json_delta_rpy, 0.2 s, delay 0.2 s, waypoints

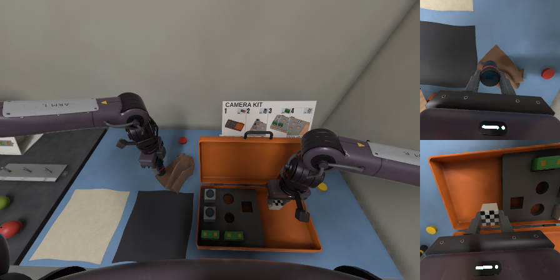R 323 -235 118, 0 0 -100, 2 100 0, 37. L 458 206 131, 1 0 -100, 100 -6 1, 41. Base. Head 0 49. Camera 134 -1 661, 66 0 -75, 0 -100 0

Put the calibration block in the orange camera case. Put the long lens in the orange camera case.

{"right": {"position": {"x": 10.1, "y": 80.0, "z": 0.0}, "rotation": {"roll": 0.0, "pitch": -0.1, "yaw": -3.8}, "grip": 0.00}, "left": {"position": {"x": -45.0, "y": -4.9, "z": 0.0}, "rotation": {"roll": -0.1, "pitch": 0.3, "yaw": -0.9}, "grip": 0.28}, "base": {"forward": 0.2, "left": 0.0, "turn_left": 0.0}, "head": {"pan": 0.1, "tilt": 0.1}}
